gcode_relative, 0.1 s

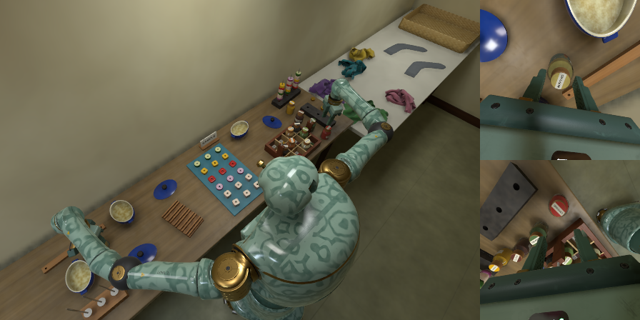R 324 -664 1014, 1 0 -100, -87 49 -1, 48. L 570 521 942, -1 1 -100, 76 65 0, 48. Base. Camera -38 331 1958, 41 -41 -82, -68 -73 2

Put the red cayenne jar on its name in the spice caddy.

T1 G91 G1 X-4.9 Y-4.2 Z-4.0 A0.1 B0.0 C0.2 S47.9
